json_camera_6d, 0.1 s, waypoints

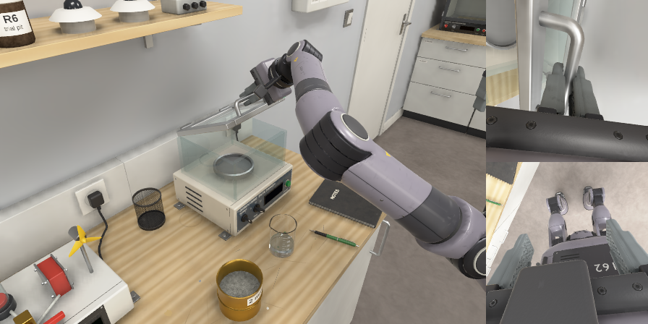R 585 -131 755, 1 83 55, 100 -5 6, 94. L 13 -169 883, -57 25 78, -48 -87 -7, 12. Camera 708, -1 -83 -55
{"right": {"position": [0.585, -0.131, 0.755], "rotation": [-0.073, -0.553, 0.830, 0.997, -0.045, 0.057], "gripper": 0.094}, "left": {"position": [0.013, -0.169, 0.883], "rotation": [-0.667, 0.416, -0.618, -0.481, -0.874, -0.069], "gripper": 0.012}}

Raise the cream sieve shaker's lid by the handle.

{"right": {"position": [0.584, -0.131, 0.757], "rotation": [-0.073, -0.551, 0.831, 0.997, -0.046, 0.057], "gripper": 0.094}, "left": {"position": [-0.021, -0.212, 0.883], "rotation": [-0.650, 0.433, -0.624, -0.497, -0.864, -0.082], "gripper": 0.009}}
